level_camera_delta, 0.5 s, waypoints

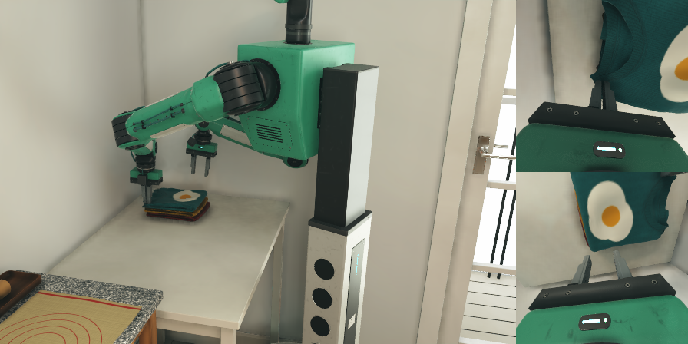R -208 657 1914, -9 100 1, -98 -9 18, 42. L -398 745 1823, 0 100 -1, 98 0 -18, 4. Base. Camera 1586, 1 32 95, 100 -3 0

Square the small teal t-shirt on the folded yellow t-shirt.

R500500500 L499484499500500500516 B501500500
